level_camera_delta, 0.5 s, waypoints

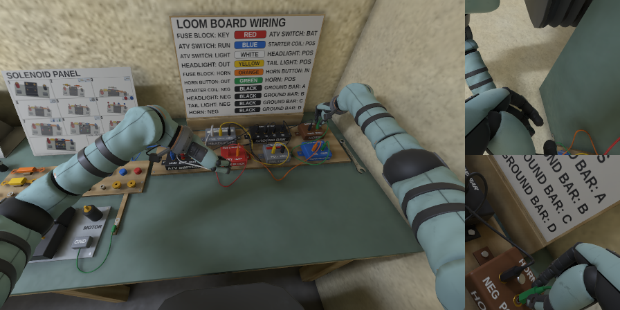R 354 473 603, 10 99 4, -26 -1 97, 1, tips 11 29 104, 14 47 106, 6 38 53. L -22 381 319, 50 71 50, -71 0 71, 12, tips 14 -22 91, 14 -57 91, 6 -37 63. Base. Head -5 43. Camera 546, 1 74 67, 100 -1 0

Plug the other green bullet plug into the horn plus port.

R502509497499500500499t503518494i502481492 L501500501500500500501t500501499i500499500m500500499 B500501500
